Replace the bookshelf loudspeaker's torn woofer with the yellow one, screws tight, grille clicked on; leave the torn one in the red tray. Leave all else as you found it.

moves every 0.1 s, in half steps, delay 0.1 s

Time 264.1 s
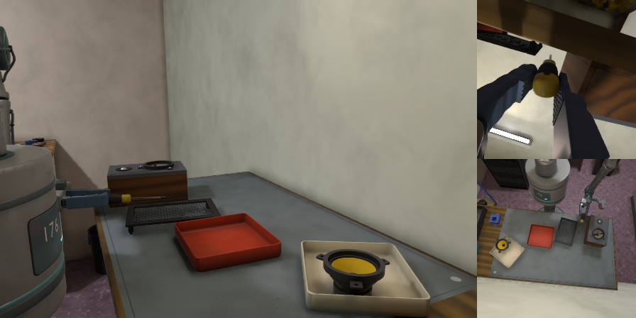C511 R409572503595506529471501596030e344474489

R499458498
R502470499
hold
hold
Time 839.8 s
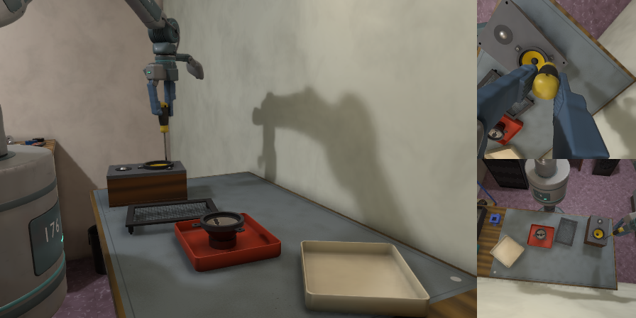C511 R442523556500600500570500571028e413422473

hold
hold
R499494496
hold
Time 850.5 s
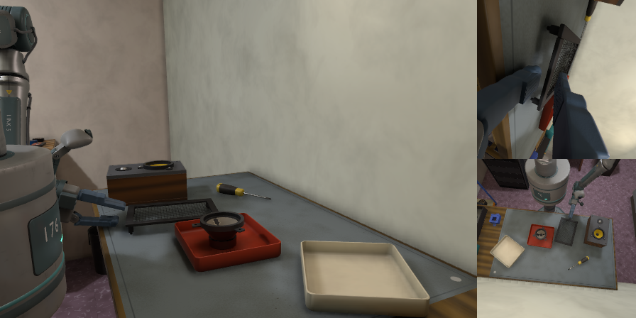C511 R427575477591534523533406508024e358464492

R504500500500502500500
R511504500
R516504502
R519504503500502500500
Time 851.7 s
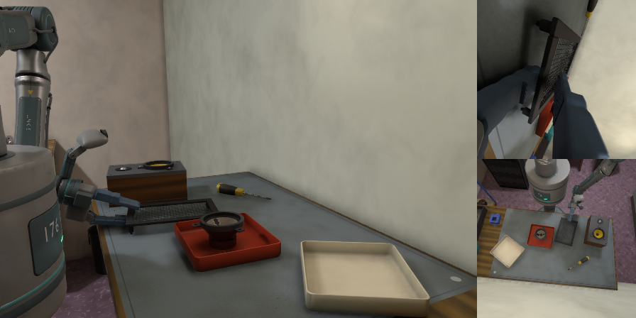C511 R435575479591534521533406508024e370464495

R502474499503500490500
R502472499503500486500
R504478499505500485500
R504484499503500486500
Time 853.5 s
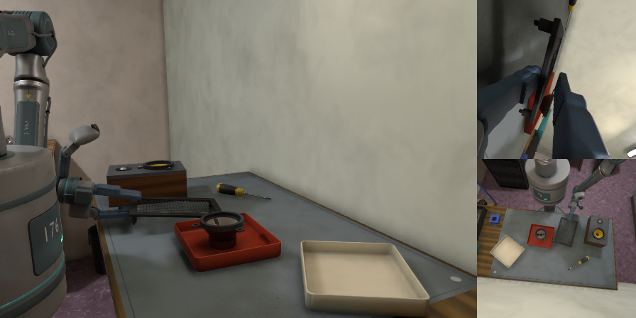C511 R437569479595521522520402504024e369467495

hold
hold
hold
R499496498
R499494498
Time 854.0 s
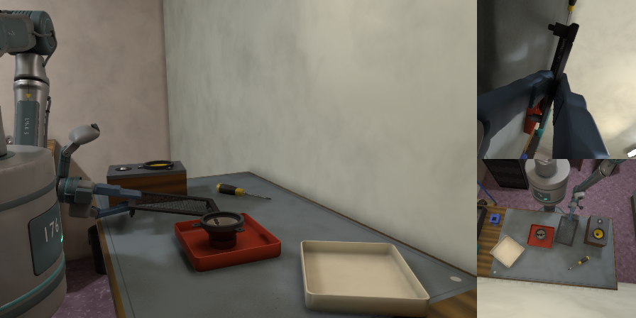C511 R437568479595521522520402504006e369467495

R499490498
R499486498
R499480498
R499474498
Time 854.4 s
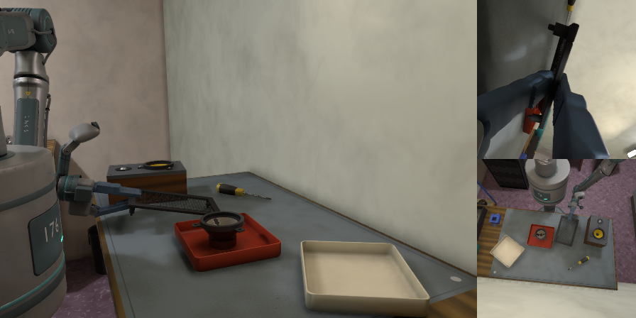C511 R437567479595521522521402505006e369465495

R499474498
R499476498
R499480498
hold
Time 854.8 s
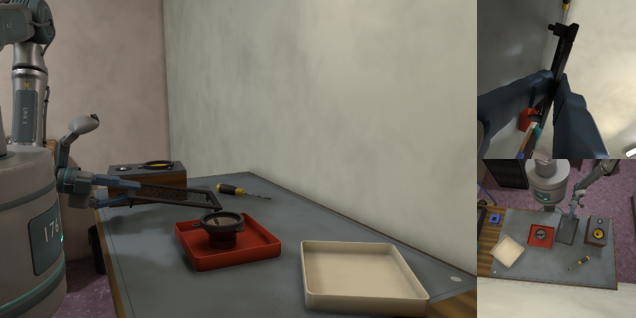C511 R437562479595521522521402504006e369459494

hold
hold
R490482513501500497500
R479464530501498497500
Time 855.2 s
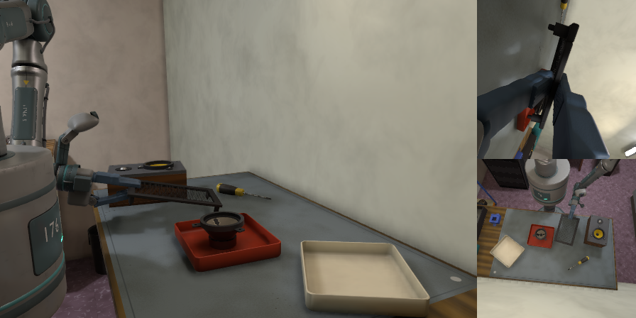C511 R437561479595521522520402504006e369459494

R468452545500498496500
R463448553502498495500
R459450564502498495500
R455454570502498493500
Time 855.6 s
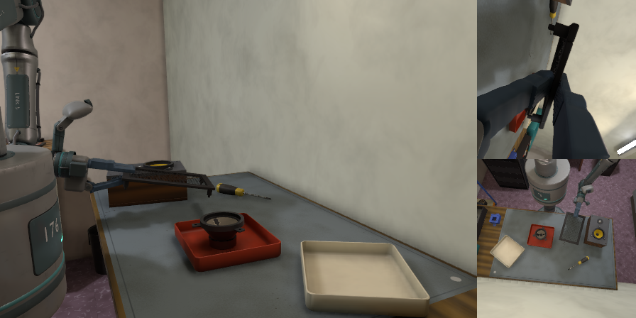C511 R431552488596519523518402504006e364448489

R450460576503498492500
R447468579503496492500
R446478582502496495500
R448484581502496495500
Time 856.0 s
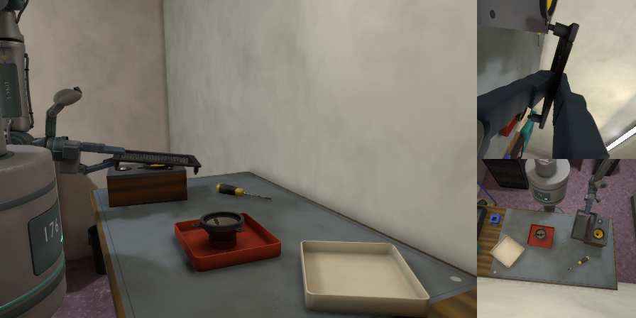C511 R420544505596514524513401503006e358441485

R450488580502496493500
R453494577502496493500
R463502564502496495500
R477508550503496497500
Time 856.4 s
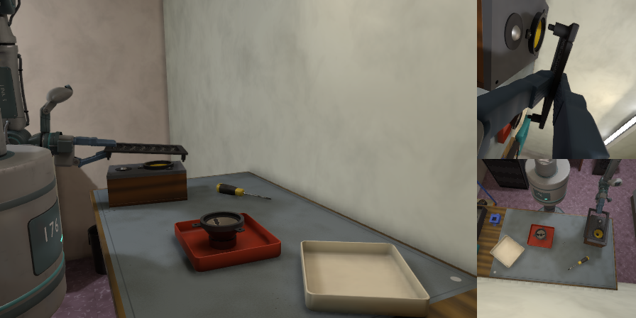C511 R409542523596509526509400503006e353444485

R492516533
R503520518501498497500
R509520505
R507516502
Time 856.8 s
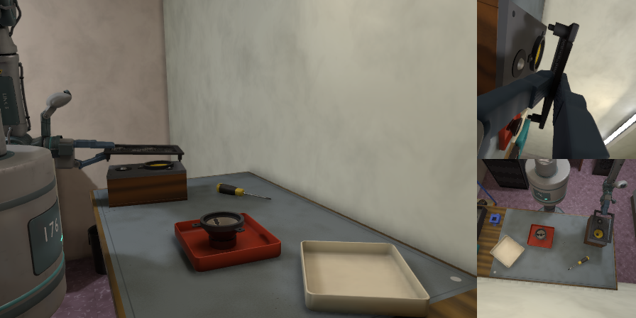C511 R406545531596507527507400502006e353451487

R504510500
R502506499
R501504497
hold
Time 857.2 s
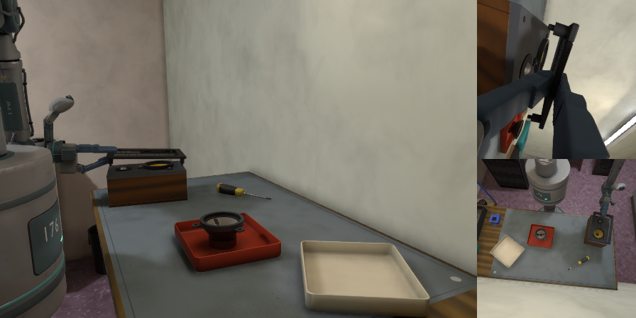C511 R407548532596507528506400502006e353454488

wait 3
R499498498
R499500498
R499502496500502500500
R499502496
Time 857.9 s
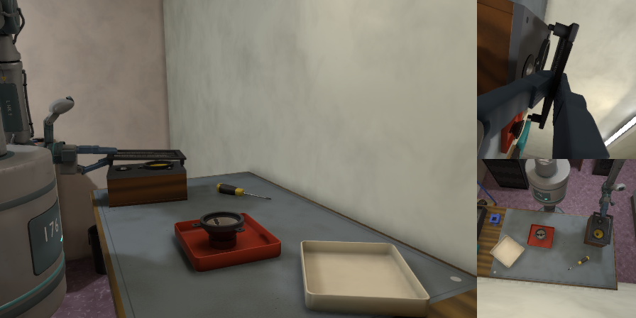C511 R407549532596507528506400502006e353454488

R499502498
R502502499
R502502499
R499500498
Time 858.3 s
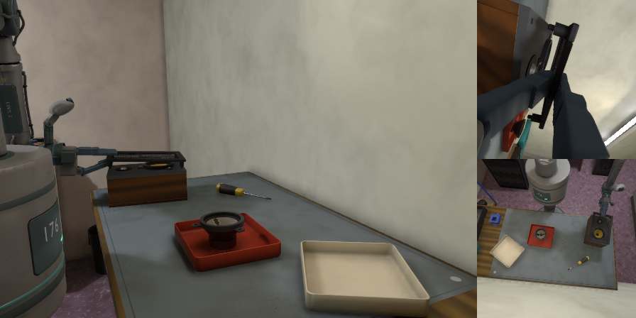C511 R407550532596507527507400502006e353455488

hold
hold
R501498497
hold
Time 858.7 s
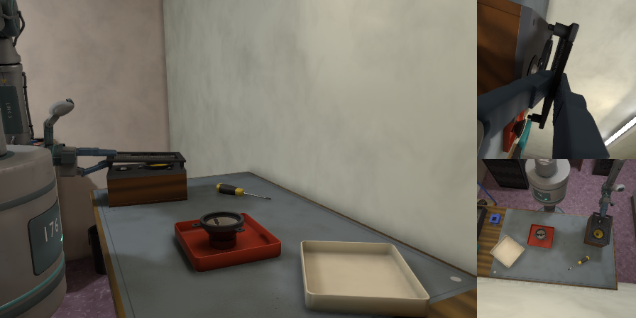C511 R407550532596507527507400502006e353456489

hold
hold
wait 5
R499496498501500502512
R499494498
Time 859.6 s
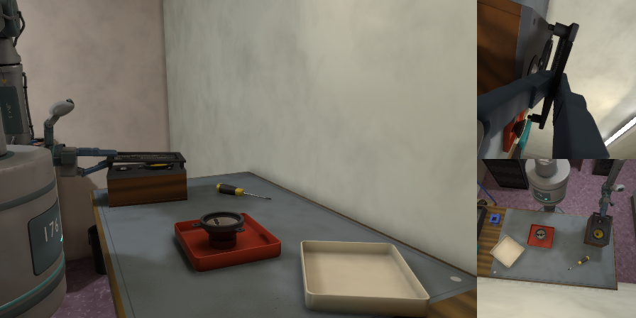C511 R407551532596507527507400502006e353456489

R500494500498500507500
R502498499495500515500
R501500497494500522500
R501502497493500526500
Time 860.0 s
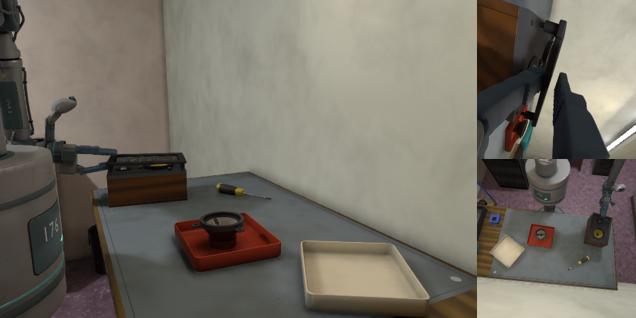C511 R407550532596511527511401503018e354452488

R502504499494500524500
R504506499495500519500
R501506497497500514500
R501502497498500507500
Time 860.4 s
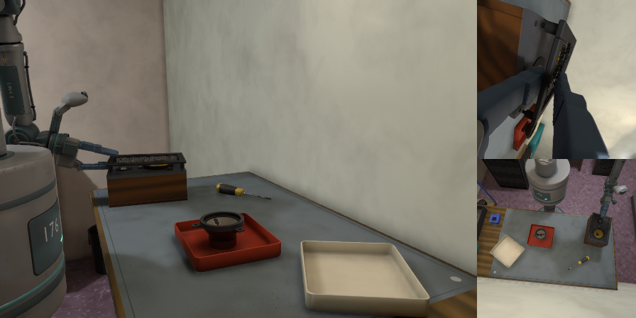C511 R407552532592531526529405508018e357443485

R499500498499500503500
hold
hold
hold
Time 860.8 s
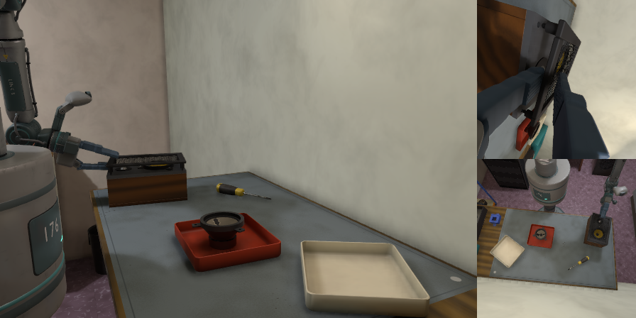C511 R407552532590534526533406509018e357441485

hold
R499498496
R497498497
R497500497
R499500496
R499502496
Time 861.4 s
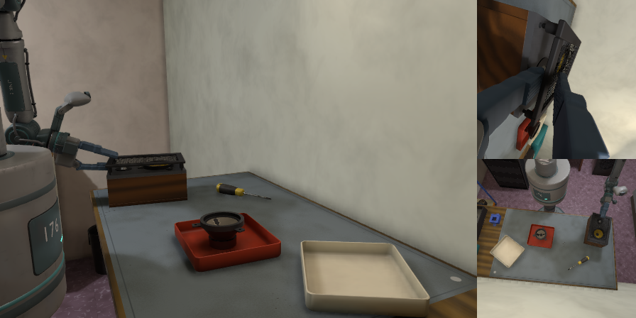C511 R407553532591534526533406509018e357442485

R499504498
R499504498
R501504497
R501498497
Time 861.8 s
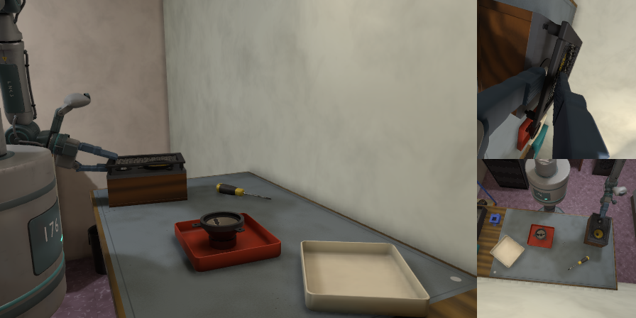C511 R406554532591534526533406509018e357443485

hold
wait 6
R499496496
R494496496
R487496494
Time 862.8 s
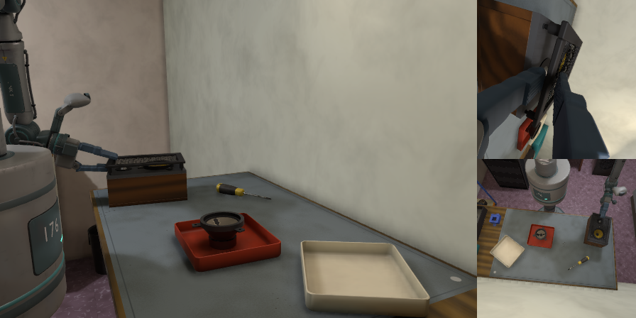C511 R406553532591534526533406509018e357442485

R484496493
R482498492
R476498493
R470498490
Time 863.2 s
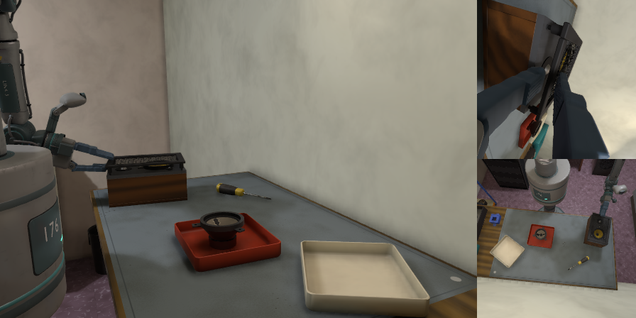C511 R403553531591534526533406509018e354442484

R472498490
R475498491
R484498493
hold
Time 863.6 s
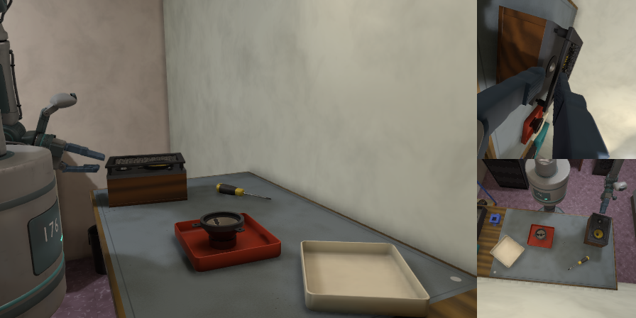C511 R397553529591534526533406509018e350443482

hold
hold
hold
R501482497501500502482
R505466496499500503500
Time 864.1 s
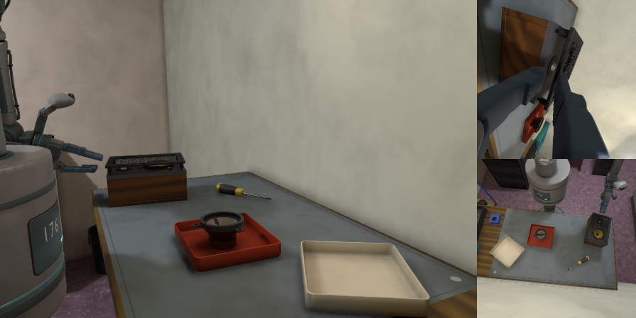C511 R396553529591534526533406509018e349443482

R519458493497500508500
R533456491497502514500
R556456489495502521500
R572462486493502526500
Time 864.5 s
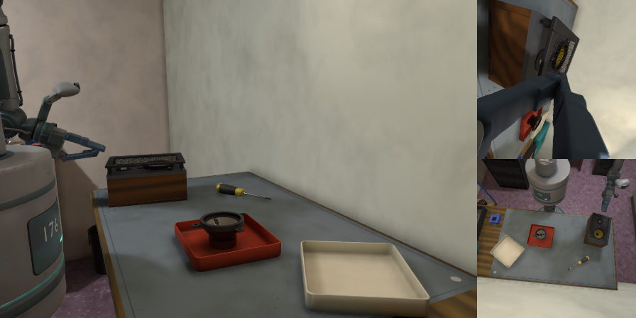C511 R399547528589538525537408510000e354432478

R588472482492502529500
R593482480492502533500
R595492479492502535500
R596500481492502535500
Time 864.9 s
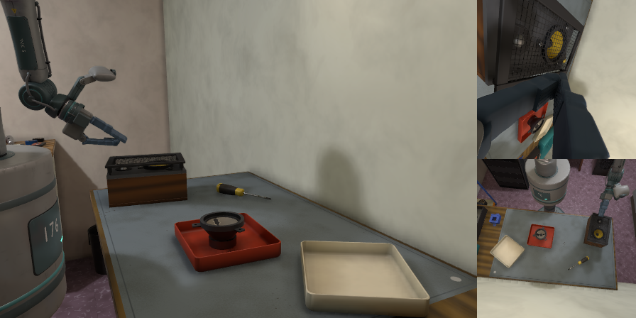C511 R418540524577560521558420515000e374416471

R596508481492502533500
R591514481492502533500
R585522481491500532500
R580530483492500529500
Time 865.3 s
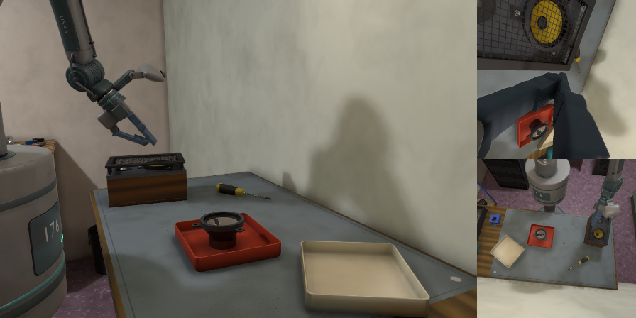C511 R439542521559579515577439519000e394408464

R565536485494502524500
R549536489497502519500
R532532494498500512500
R517528495
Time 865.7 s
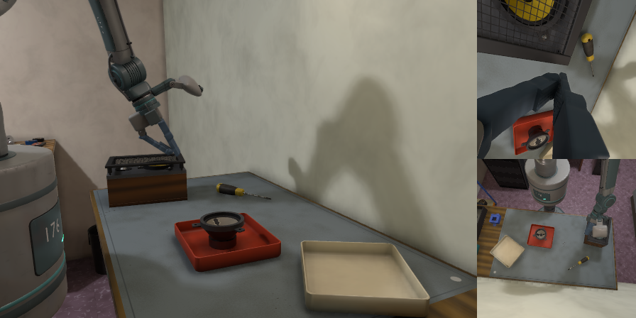C511 R455550518543590510587456521000e409411464

R507520497500500500500
R504514499
R502506499
hold
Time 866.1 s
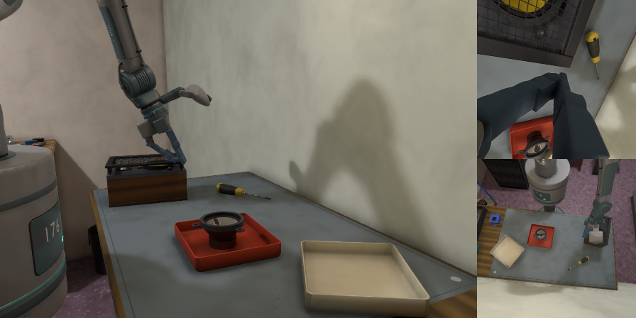C511 R457555518541591510588458522000e413415467

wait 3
R499496496
R497496497
hold
hold
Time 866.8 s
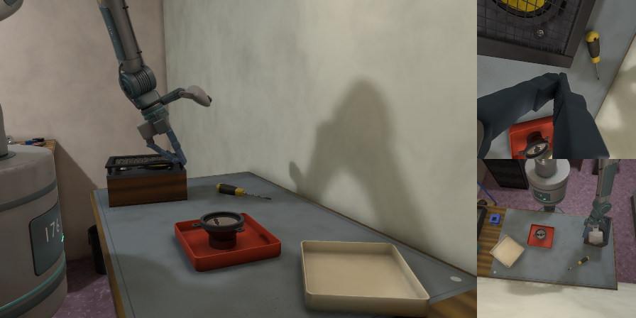C511 R458555518541591510588458521000e413415467

R499498496
hold
R497498499
R496496501
R495496504
R494498507
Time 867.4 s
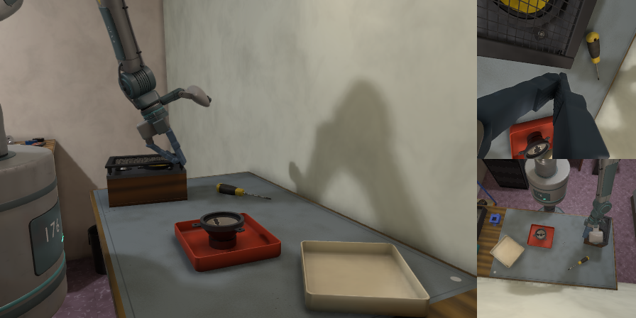C511 R457556518541591510588458521000e413415467

R494498507
R496496506
R497496503
R497498503
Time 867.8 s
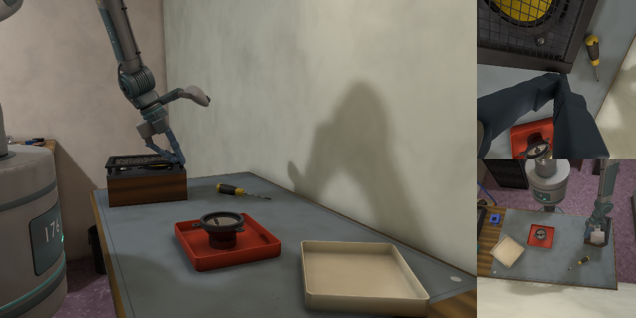C511 R457555520541591510588458521000e412416468

hold
R498496501
R499496503
hold
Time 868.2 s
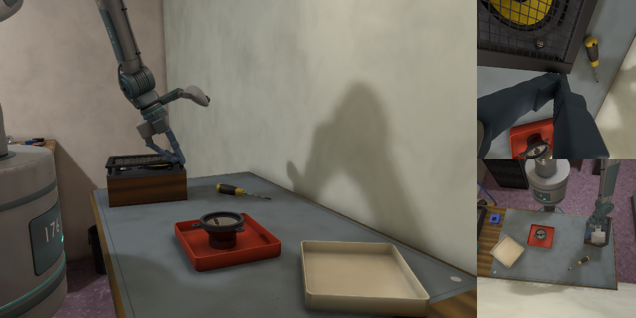C511 R456556521541591510588458522000e412416468

R498498501
hold
hold
hold
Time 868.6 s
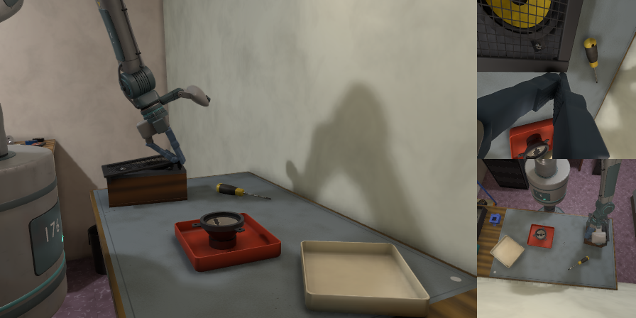C511 R456556521541591510588458521000e412416468

R499494492
R501490487
R502482484
R502478484
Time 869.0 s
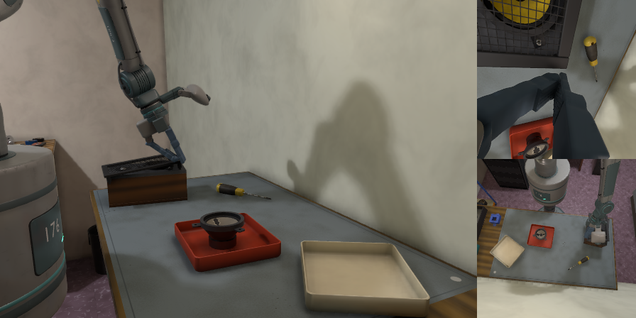C511 R457554520541591510588458522000e412415467

R500484489
hold
hold
hold
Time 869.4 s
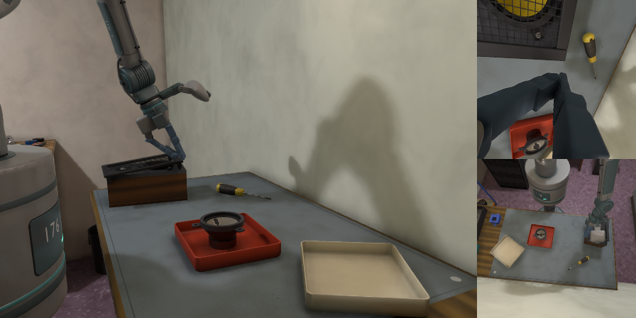C511 R457552519541591510588458521000e412413465

hold
R483478500502498495522
R467460503506498487500
R450448505507498480500
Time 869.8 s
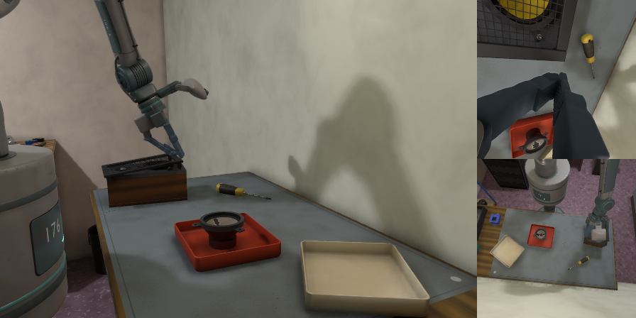C511 R455549519543589511587455522000e410412465

R441446504507496474500
R432446508509496468500
R422452509512496465500
R414462511511494463500
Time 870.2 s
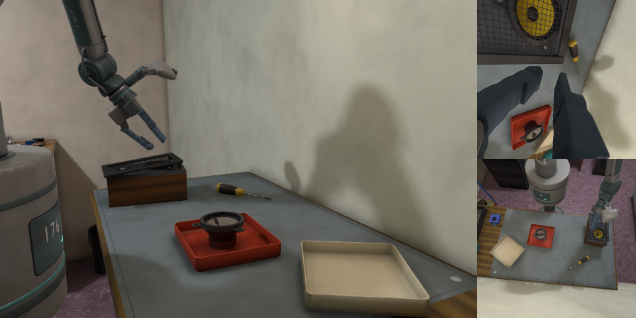C511 R441538521560578518575437520022e397407462

R409476510512494461500
R407488509512494461500
R403496511512494461500
R406506512512496461500
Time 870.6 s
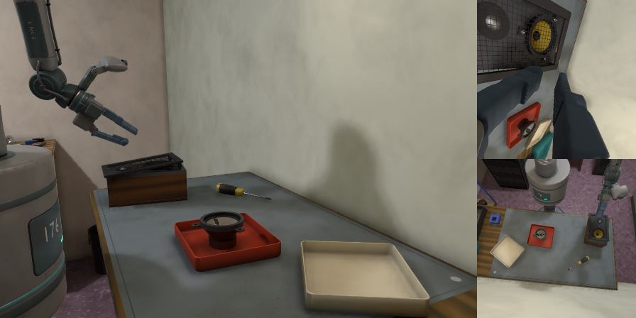C511 R421534524579555528553416516022e378410467

R409520510512496461500
R417534507511494463500
R425546506509496468500
R438554505509496473500
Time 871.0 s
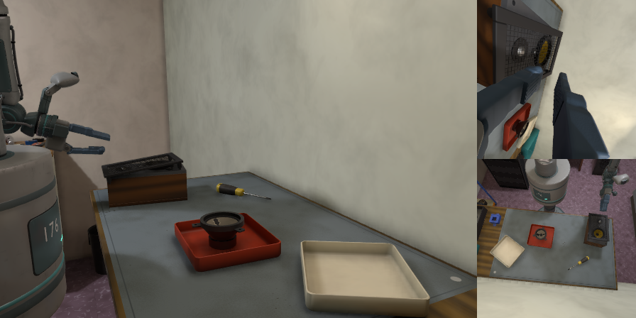C511 R402539526589528535526404509022e356428476

R450560505506496478500
R467556504505496485500
R482548503504498490500
R494534502
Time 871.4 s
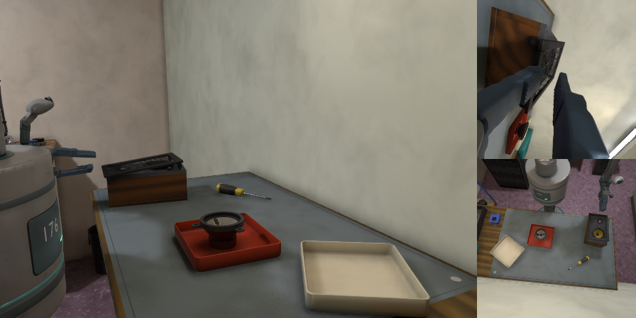C511 R392551528592513538512401505022e342451482

R503524503
hold
R504502499
hold
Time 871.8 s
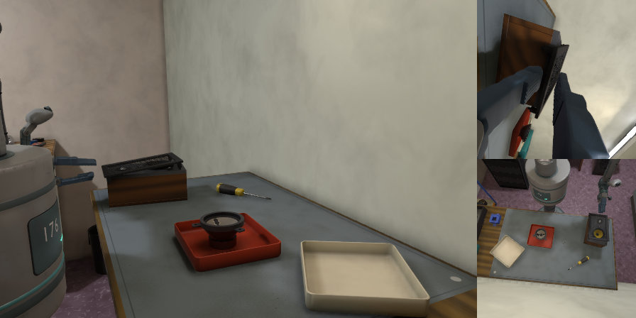C511 R392557528592510538510401504022e341458484

hold
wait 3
R504498499
hold
hold
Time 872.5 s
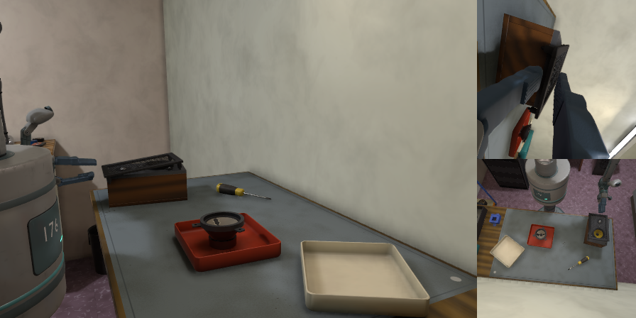C511 R392557528592511538510401504022e341458484

hold
R507500502
R515500505
R520500507
R522498506
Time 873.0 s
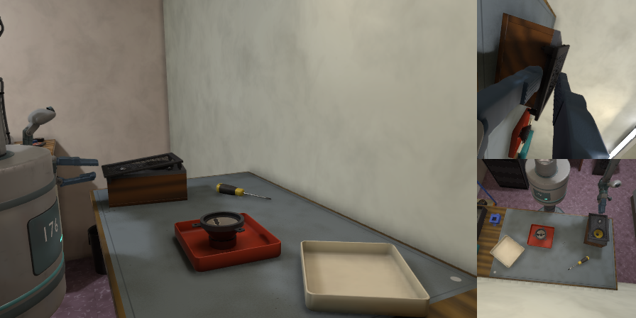C511 R393557529592511538510401504022e342458485

R519498505
R517498506
R515498505
R514498503
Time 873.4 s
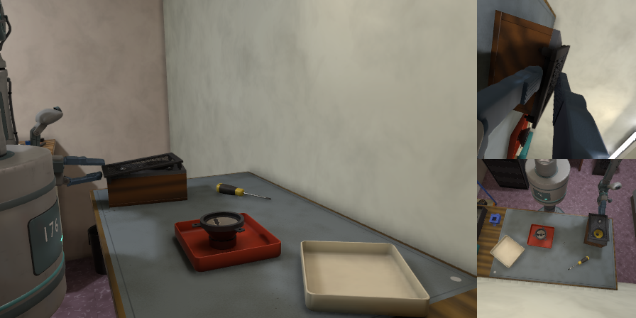C511 R398557531592511538510401504022e346458487

R512498504
R512496502
R507494502
R504492500
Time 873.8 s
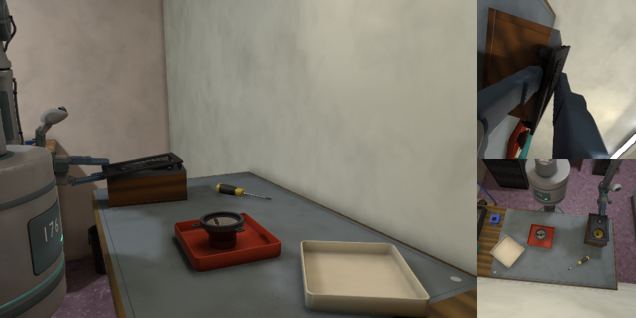C511 R400557532592511538510401504022e348458487

R502490499
R501490497
R501488497
R501486497
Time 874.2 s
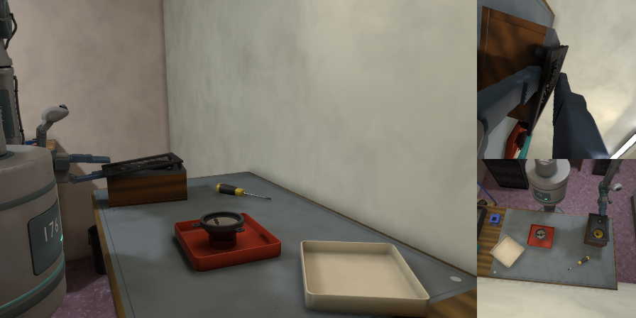C511 R401556532592511538510401504022e349457487

R502484499
R504482499
R504480499
R501480497
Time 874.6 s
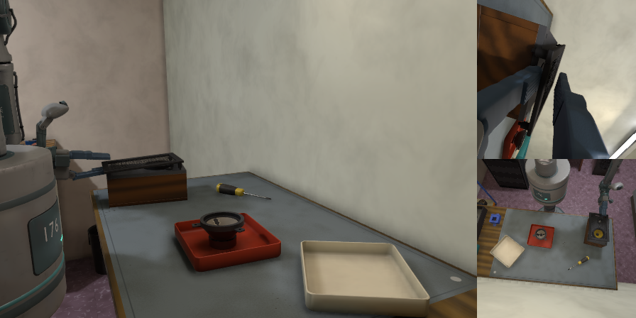C511 R401553532592511538510401504022e349454487

R501482497
R502484499
hold
hold
